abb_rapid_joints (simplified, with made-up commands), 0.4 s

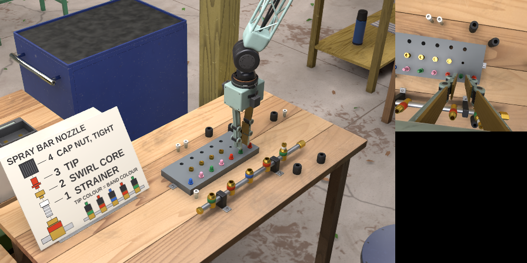R joints -2 51 105 0 24 46, 792 29 82, 0 0 -100, -69 -72 0, 26. Torso joints 249. Base. Camera 890 1667 1248, 3 -82 -57, -100 -4 0
MoveAbsJ [-2.2,50.9,105.2,-0.3,24.1,46.4], v10, fine, tool0;
g_MoveTo 26.0;
Set_torso [249.2];
Set_base [0.0,0.0,0.0];

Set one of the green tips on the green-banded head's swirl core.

MoveAbsJ [-2.2,52.4,105.1,-0.4,22.6,46.5], v60, fine, tool0;
Set_base [0.1,0.2,0.0];
